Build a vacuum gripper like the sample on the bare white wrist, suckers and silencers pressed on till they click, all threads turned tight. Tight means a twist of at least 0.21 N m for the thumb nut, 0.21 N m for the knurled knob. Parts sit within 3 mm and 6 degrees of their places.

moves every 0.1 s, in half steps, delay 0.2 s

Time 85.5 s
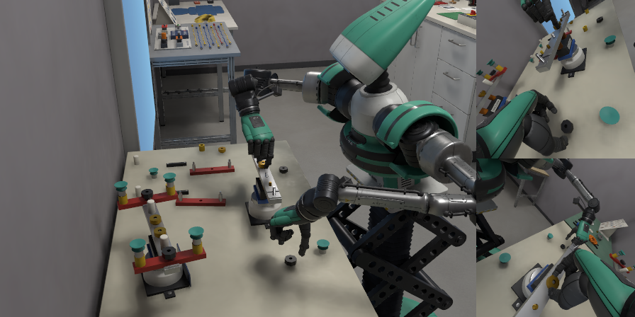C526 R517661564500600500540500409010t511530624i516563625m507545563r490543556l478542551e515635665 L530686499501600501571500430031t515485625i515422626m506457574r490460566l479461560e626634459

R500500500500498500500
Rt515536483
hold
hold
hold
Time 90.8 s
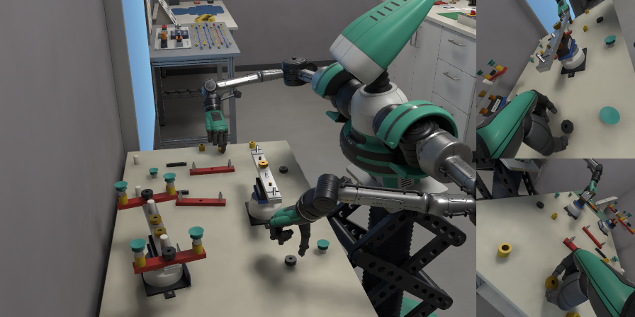C526 R482695662499600499527500404014t515525625i515563627m507544574r490540566l479539559e552638704 L530686499501600501571500430031t515485625i515422626m506457574r490460566l479461560e626634459

R500496500t502519495i503483494
R500478500m500500497r500500497l501500497
R500456498i503483494m500500497r500500497l501501498
R502430496m500500497l501501498
R503410488500498500500m500500497r499500497l500500498
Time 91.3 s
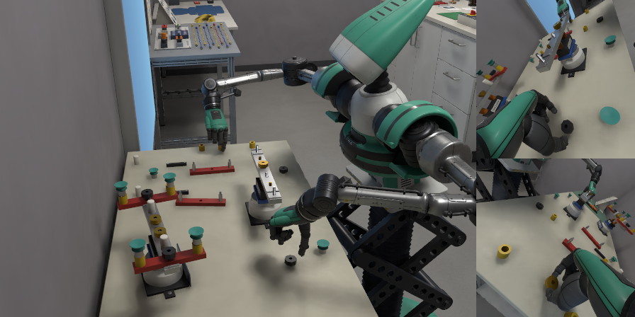C526 R482693662499600499527500404012t515526624i516562625m507544570r491540562l479539556e552638704 L530686499501600501571500430031t515485625i515422626m506457574r490460566l479461560e626634459

R506402472500494500500
R513406453500490498500m500500497r500501497l500500498
R519418431500486498500
R522434415500482500500m500500497r500501498l500501498
R524450403500478500500
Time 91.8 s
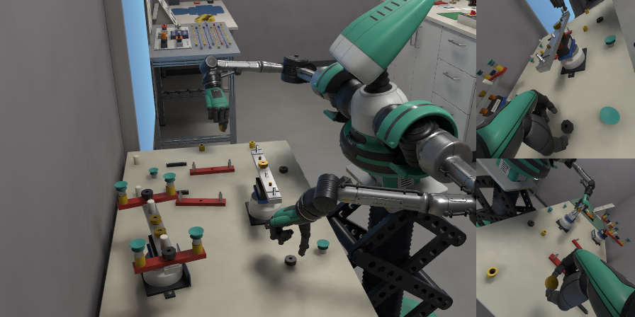C526 R485670655499600499532500405012t515526624i516562625m507544566r490541558l479540553e551636704 L530686499501600501571500430031t515485625i515422626m506457574r490460566l479461560e626634459

R527460400500476500500m500501498r499501499l500501499
R527466396500476498500e450502471
R527472394498478498500e446502464
R527476392498478500500r500501499l500501499e443506458
R529480394498476500500e441506452
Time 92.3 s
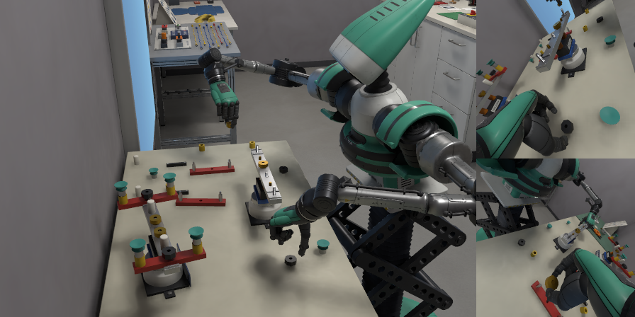C526 R493658630499600500551501414012t515526624i516562625m507545563r490542557l478541551e541637697 L530686499501600501571500430031t515485625i515422626m506457574r490460566l479461560e626634459

R529482394500476500500
R529484392500476500500
R529486392498478500500
R527486392498478500500
R527488394498476500500e447492416
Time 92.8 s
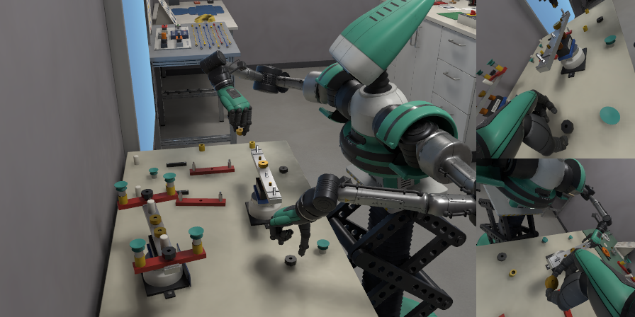C526 R502654602499600500568500427012t515526624i516562625m507545563r490543556l478542550e525639683 L530686499501600501571500430031t515485625i515422626m506457574r490460566l479461560e626635459

R529490392500476500500e454488411
R529490392500476500500e460488407
R529492392498476500500e466490402
R529498394498476500500e473492398
R527500396498478502500e481490399
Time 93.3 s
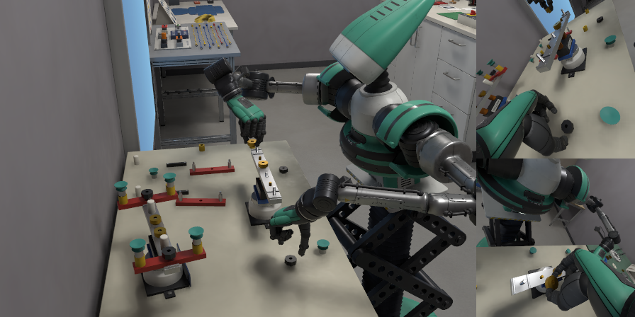C526 R510651574500600500582500443012t515526624i516562625m507545563r490543556l478542550e513637659 L530686499501600501571500430031t515485625i515422626m506457574r490460566l479461560e626634459

R524510409498480502500e490494411
R521518427498484500500
R513528457
R505530482500496500500
R500520498
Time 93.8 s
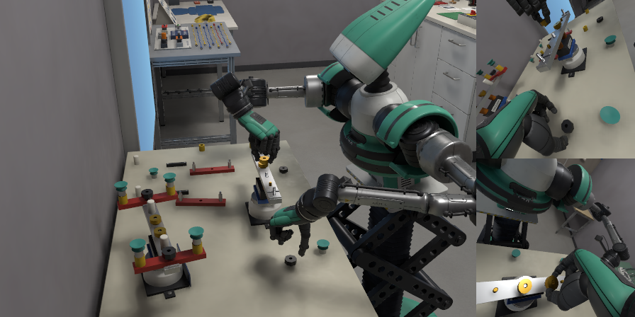C526 R518653551500600500591500459012t515526624i516562625m507545563r490543556l478542550e510635635 L530686498501600501571500430031t515485625i515422626m506457574r490460566l479461560e626634459

R500508500498500502500
R500500500
hold
hold
R502498502
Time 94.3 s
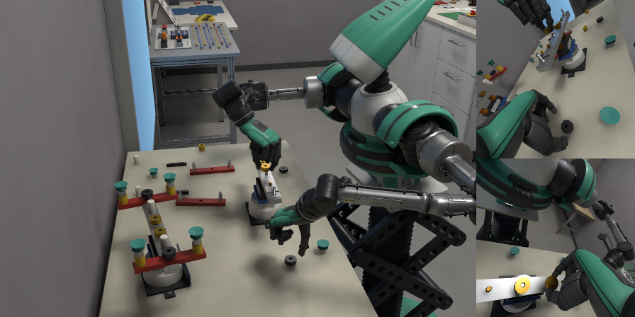C526 R518657550500600499591500459012t515526624i516562625m507545563r490543556l478542550e510637633 L530686499501600501571500430031t515485625i515422626m506457574r490460566l479461560e626634459

R504500500502500500500
R504504500
R502506500t503518495
R502508500
R500508500
R500508500
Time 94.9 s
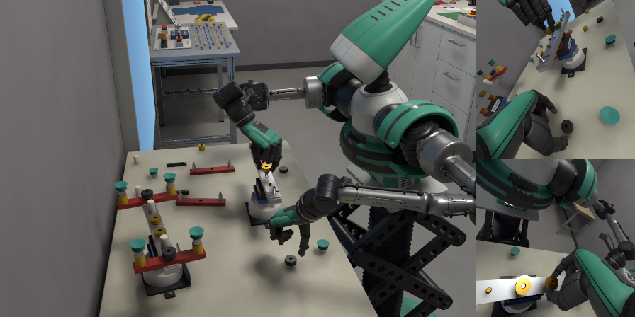C526 R519658550499600500591500459012t515526624i516562625m507545563r490543556l478542550e510637633 L530686499501600501571500430031t515485625i515422626m506457574r490460566l479461560e626634459

R500508500
R500508500
R500508502
hold
hold
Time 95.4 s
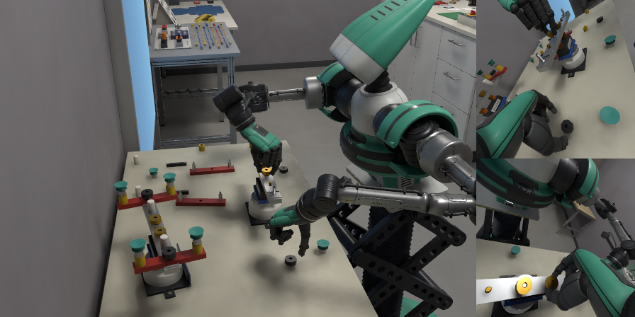C526 R519660550500600500591500459012t516526624i516562626m507545563r490543556l478542550e510639633 L530686499501600501571500430031t515485625i515422626m506457574r490460566l479461560e626634459

hold
R500500502500500498500t501509498i501491498
Rt500499500i500499500
Ri500501500
Rt500498500i500501500
Rt500498500i500501500
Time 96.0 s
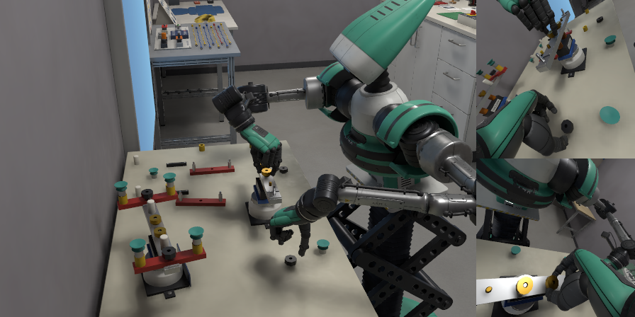C526 R519661550500600500591500459015t515525624i515564626m507545563r490543556l478542550e510639633 L530686499501600501571500430031t515485625i515422626m506457574r490460566l479461560e626634459

R500500504t500497500i500502500
R500498524t500494500i500510499m500498503r500500503l500499503
R497498540t500496500i500511499m500499503r500499504
R485500517t500498500i500509499m500498508r500498507l501498506e499496514
R471500482i500502500m499499507l500499503
R454500469i500498500m499500506r500500503l501498503
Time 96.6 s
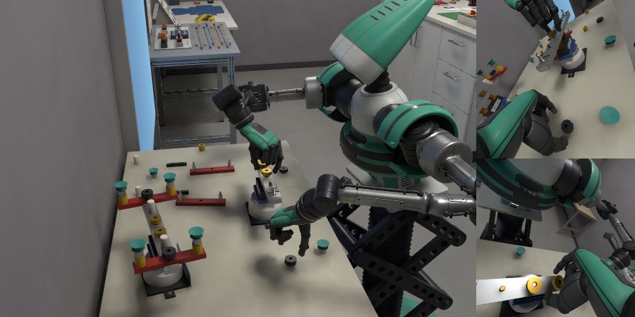C526 R518661555500600500591500459025t515520624i515574625m507544566r490542559l478541553e510640637 L530686499501600501571500430031t515485625i515422626m506457574r490460566l479461560e626634459

R445498480m500501503r500500502l501499503
R450500523i499489499m500501502r500500502
R472500560i501486499r500500502
R522500560i503486499r500500502l500500501e502508558
R566500530e503508542
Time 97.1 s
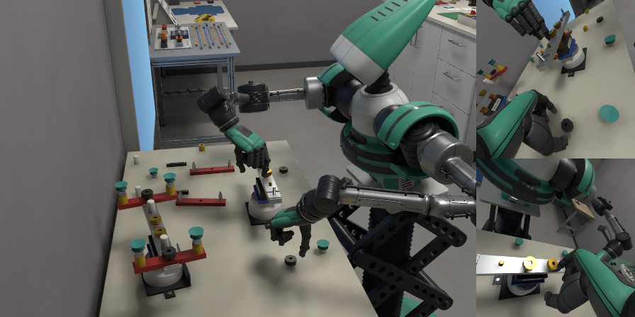C526 R507661551500600499591499458027t515520624i513580625m506544574r490541565l479539559e510638632 L530687498501600501571500430031t515485625i515422626m506457574r490460566l479461560e626634459

R553498479i500501500e500500494
R512500445i499504501e497492454
R469502448
R442502472i498501500
R445502520i499492499
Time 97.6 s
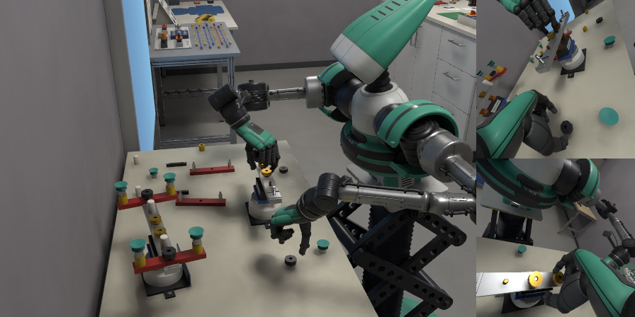C526 R515660553501600500592500460026t515520624i517577626m506544574r490541566l479539559e510639636 L530686499501600501571500430031t515485625i515422626m506457574r490460566l479461560e626634459

R470500560i501488499
R522500560i502487499
R566500528i501494500e503510542
R553498479i500500501
R512500445
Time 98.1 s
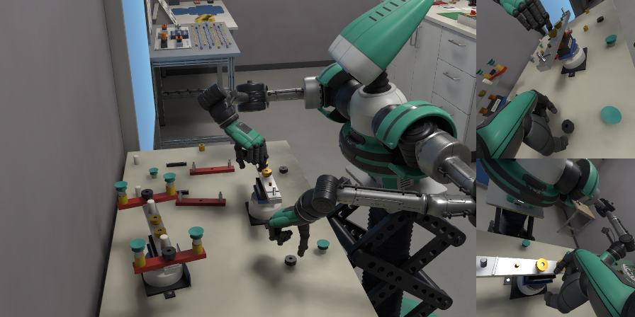C526 R510661558500600499591499459023t515520624i515571625m506544574r490541566l479539559e510639638 L530686499501600501571500430031t515485625i515422626m506457574r490460566l479461560e626634459

R467502448i500502500
R442500472i498500499
R444502522i499492499
R470500560i501488499
R522500560i502488499e502506560
